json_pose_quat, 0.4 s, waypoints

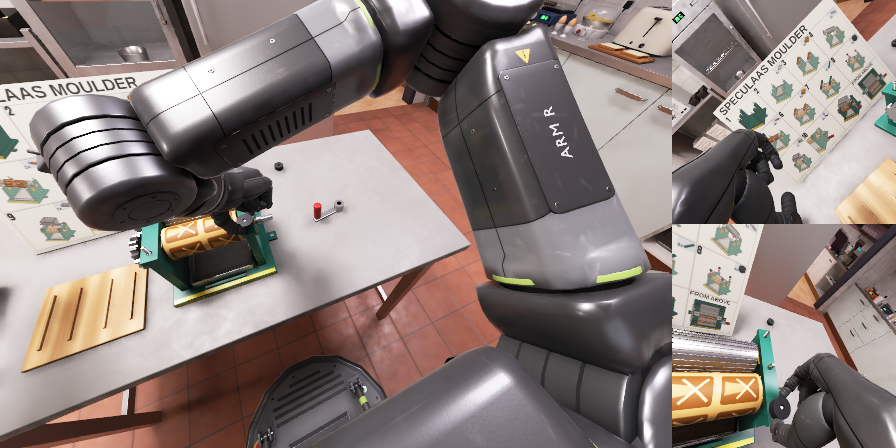R 409 0 957, 0 0 -100, 81 -58 0, 15, tips 12 26 123, 15 69 125, 7 45 63, -11 43 56, -22 42 51. L 512 378 1012, 0 0 -100, -98 19 0, 17, tips 17 -24 106, 17 -69 107, 6 -44 74, -10 -40 66, -21 -40 59. Base. Camera 140 -31 1266, 53 -29 -80, -40 -91 6
{"right": {"position": [0.409, 0.000, 0.957], "rotation": [0.001, 0.889, 0.457, -0.003], "gripper": 0.015, "thumb": [0.012, 0.026, 0.123], "index": [0.015, 0.069, 0.125], "middle": [0.007, 0.045, 0.063], "ring": [-0.011, 0.043, 0.056], "little": [-0.022, 0.042, 0.051]}, "left": {"position": [0.512, 0.378, 1.012], "rotation": [0.001, 0.637, -0.771, 0.001], "gripper": 0.017, "thumb": [0.017, -0.024, 0.106], "index": [0.017, -0.069, 0.107], "middle": [0.006, -0.044, 0.074], "ring": [-0.010, -0.040, 0.066], "little": [-0.021, -0.040, 0.059]}, "base": [0.000, 0.000, 0.000]}

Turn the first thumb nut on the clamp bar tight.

{"right": {"rotation": [0.001, 0.793, 0.609, -0.003], "gripper": 0.020, "thumb": [0.015, 0.022, 0.124], "index": [0.015, 0.071, 0.125], "middle": [0.006, 0.044, 0.073], "ring": [-0.010, 0.041, 0.063], "little": [-0.021, 0.039, 0.057]}, "left": {"rotation": [-0.001, 0.632, -0.775, -0.001], "gripper": 0.018, "little": [-0.022, -0.039, 0.058]}}
